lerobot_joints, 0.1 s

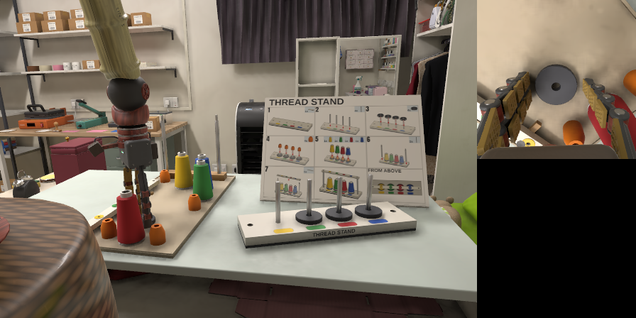R joints -1 17 44 98 0 22 50, 504 6 831, -1 0 -100, -76 -65 0, 72. Torso joints 260. Base. Camera -169 -351 1142, 95 18 -25, 17 -98 -3
{"j1.pos": -0.6, "j2.pos": 16.5, "j3.pos": 44.0, "j4.pos": 97.6, "j5.pos": 0.2, "j6.pos": 22.0, "j7.pos": 49.6, "grip.pos": 54, "t1.pos": 259.5, "forward.pos": 0.0, "left.pos": 0.0, "turn_left.pos": 0.0}

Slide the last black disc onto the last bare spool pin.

{"j1.pos": -0.6, "j2.pos": 16.5, "j3.pos": 44.0, "j4.pos": 97.5, "j5.pos": 0.3, "j6.pos": 22.0, "j7.pos": 49.6, "grip.pos": 40, "t1.pos": 259.5, "forward.pos": 0.0, "left.pos": 0.0, "turn_left.pos": 0.0}
